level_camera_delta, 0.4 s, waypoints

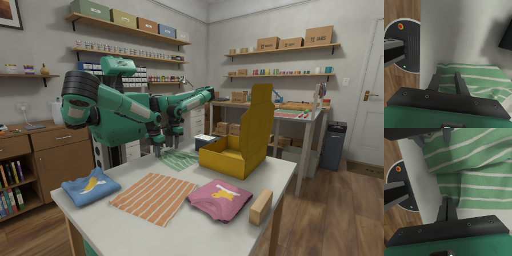R -187 387 917, 8 99 8, 79 -1 -61, 2. L -110 371 1019, -4 100 -4, 78 1 -62, 33. Base. Camera 401, 0 25 97, 100 0 0

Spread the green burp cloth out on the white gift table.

R500503501499501501499 L497512502499500501500 B500500500
